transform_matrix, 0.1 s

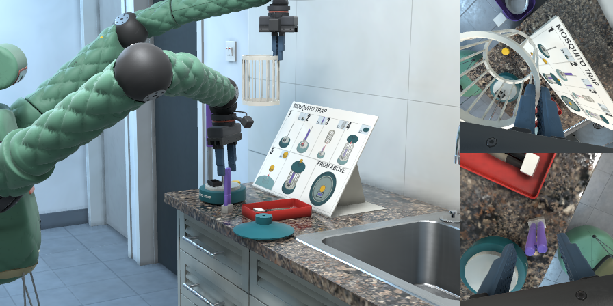R 673 -203 122, 5 -5 -100, -71 -71 0, 52. L 905 32 412, 0 0 -100, 77 -63 0, 5. Base. Camera 127 -2059 524, 28 94 -18, 96 -29 0
right matrix: 0.705 -0.708 0.047 0.673 -0.706 -0.706 -0.046 -0.203 0.066 0.000 -0.998 0.122; gripper: 0.052
left matrix: 0.633 0.774 0.001 0.905 0.774 -0.633 0.002 0.032 0.002 0.000 -1.000 0.412; gripper: 0.005
base: 0.000 0.000 0.000

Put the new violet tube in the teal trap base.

right matrix: 0.705 -0.708 0.046 0.673 -0.706 -0.706 -0.045 -0.203 0.065 -0.001 -0.998 0.122; gripper: 0.012
left matrix: 0.633 0.774 0.000 0.906 0.774 -0.633 0.003 0.032 0.003 -0.002 -1.000 0.412; gripper: 0.000
